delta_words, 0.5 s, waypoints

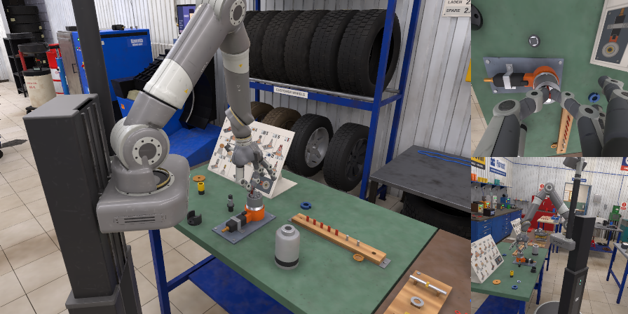R 45 611 1119, 14 99 4, 72 -13 69, 0, tips 0 -12 176, 30 95 176, 0 9 178, -30 95 177. Base. Camera 752, -1 40 91, 100 2 0

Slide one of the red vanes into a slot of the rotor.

R right 1 down 10 near 1 tipaway 0t500510496i500500500m500485493r500500500 B500500500
